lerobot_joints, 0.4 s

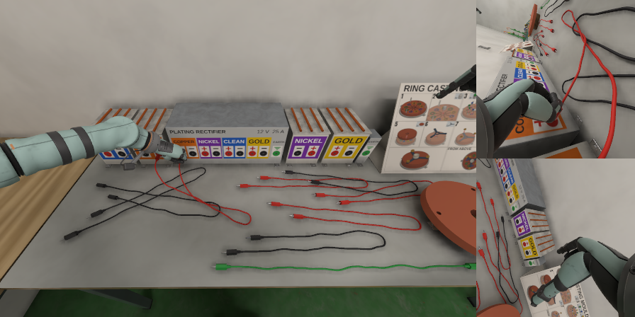R joints 113 110 -74 111 122 -86 28, 468 -410 344, 11 -27 -96, 93 36 0, 61, tips 13 -11 103, 13 89 104, 5 37 63. L joints 82 64 -81 82 133 -43 -69, 618 201 51, 41 0 -91, 0 100 0, 0, tips 25 -53 80, 18 -34 88, 6 -37 52. Torso joints 187. Base. Head 0 34. Camera 180 -1 507, 70 0 -71, 0 -100 0
{"right_j1.pos": 112.7, "right_j2.pos": 110.4, "right_j3.pos": -74.3, "right_j4.pos": 111.3, "right_j5.pos": 121.9, "right_j6.pos": -86.4, "right_j7.pos": 27.6, "right_grip.pos": 75, "right_thumb_x.pos": 12.8, "right_thumb_y.pos": -10.6, "right_thumb_z.pos": 103.2, "right_index_x.pos": 13.0, "right_index_y.pos": 88.9, "right_index_z.pos": 103.9, "right_middle_x.pos": 5.0, "right_middle_y.pos": 36.8, "right_middle_z.pos": 62.5, "left_j1.pos": 82.4, "left_j2.pos": 64.1, "left_j3.pos": -81.4, "left_j4.pos": 82.4, "left_j5.pos": 132.6, "left_j6.pos": -42.8, "left_j7.pos": -69.2, "left_grip.pos": 0, "left_thumb_x.pos": 24.6, "left_thumb_y.pos": -53.0, "left_thumb_z.pos": 79.5, "left_index_x.pos": 17.5, "left_index_y.pos": -34.1, "left_index_z.pos": 88.2, "left_middle_x.pos": 5.6, "left_middle_y.pos": -37.5, "left_middle_z.pos": 52.5, "t1.pos": 187.4, "forward.pos": 0.0, "left.pos": 0.0, "turn_left.pos": 0.0, "pan.pos": 0.0, "tilt.pos": 34.4}

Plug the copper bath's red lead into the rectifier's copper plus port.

{"right_j1.pos": 112.6, "right_j2.pos": 110.0, "right_j3.pos": -74.5, "right_j4.pos": 110.7, "right_j5.pos": 121.8, "right_j6.pos": -86.4, "right_j7.pos": 27.5, "right_grip.pos": 75, "right_thumb_x.pos": 12.6, "right_thumb_y.pos": -10.3, "right_thumb_z.pos": 103.3, "right_index_x.pos": 13.4, "right_index_y.pos": 89.0, "right_index_z.pos": 104.2, "right_middle_x.pos": 4.8, "right_middle_y.pos": 36.4, "right_middle_z.pos": 63.2, "left_j1.pos": 82.1, "left_j2.pos": 62.4, "left_j3.pos": -80.7, "left_j4.pos": 79.2, "left_j5.pos": 133.6, "left_j6.pos": -44.2, "left_j7.pos": -70.4, "left_grip.pos": 0, "left_thumb_x.pos": 14.6, "left_thumb_y.pos": -37.4, "left_thumb_z.pos": 90.4, "left_index_x.pos": 16.4, "left_index_y.pos": -42.1, "left_index_z.pos": 91.3, "left_middle_x.pos": 5.7, "left_middle_y.pos": -36.1, "left_middle_z.pos": 60.8, "t1.pos": 186.9, "forward.pos": 0.2, "left.pos": 0.1, "turn_left.pos": 0.0, "pan.pos": 0.1, "tilt.pos": 34.4}
